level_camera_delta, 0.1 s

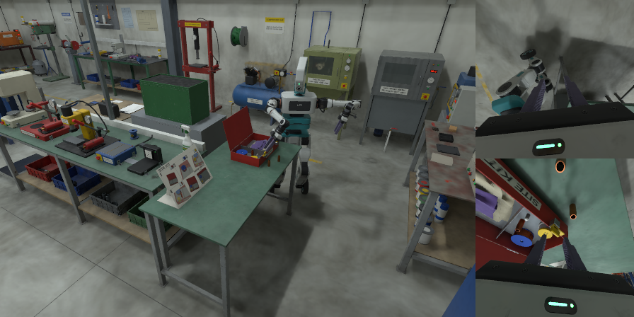R 230 1077 2026, -54 83 -11, 20 1 -98, 43. L 901 1069 2343, -29 95 6, -20 0 -98, 50. Base. Camera 1219, 0 50 87, 100 0 0

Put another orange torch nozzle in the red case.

R536517486501483496500 L500500500 B500500500
